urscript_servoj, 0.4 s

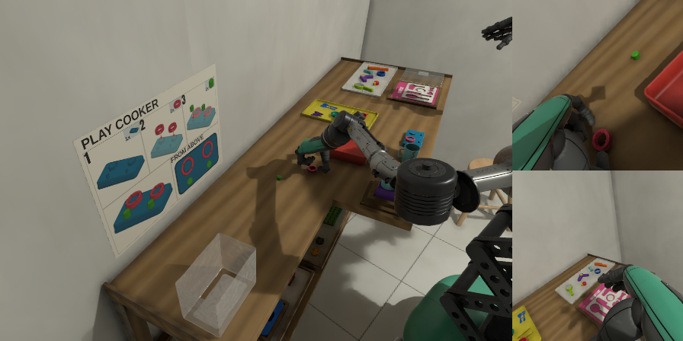R joints 7 59 54 143 67 -90 85, 430 -342 306, 60 48 -64, 69 -72 10, 96, tips 15 -12 123, 21 106 124, 4 106 125, -13 107 122, -28 104 102. L joints 92 67 -89 103 54 -59 56, 597 310 8, -1 0 -100, -99 -16 1, 25, tips 17 -19 107, 16 -75 108, 6 -43 74, -10 -40 66, -21 -39 59. Torso joints 167. Base. Camera 48 1012 650, 61 -53 -60, -66 -75 0
servoj([0.1259, 1.0270, 0.9474, 2.4915, 1.1743, -1.5640, 1.4901]) # right
rq_move(0) # right
set_thumb([0.015, -0.012, 0.123]) # right
set_index([0.021, 0.106, 0.124]) # right
set_middle([0.004, 0.106, 0.125]) # right
set_ring([-0.013, 0.107, 0.122]) # right
set_little([-0.028, 0.104, 0.102]) # right
servoj([1.6080, 1.1612, -1.5459, 1.7934, 0.9453, -1.0368, 0.9789]) # left
rq_move(189) # left
set_thumb([0.017, -0.019, 0.107]) # left
set_index([0.016, -0.075, 0.108]) # left
set_middle([0.006, -0.043, 0.074]) # left
set_ring([-0.010, -0.040, 0.066]) # left
set_little([-0.021, -0.039, 0.059]) # left
set_torso([0.167])
set_base([0.000, 0.000, 0.0000])

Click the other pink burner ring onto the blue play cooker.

servoj([1.5887, 1.1543, -1.5512, 1.7828, 0.9274, -1.0173, 0.9898]) # left
set_little([-0.022, -0.039, 0.059]) # left
set_base([0.000, 0.000, -0.0001])
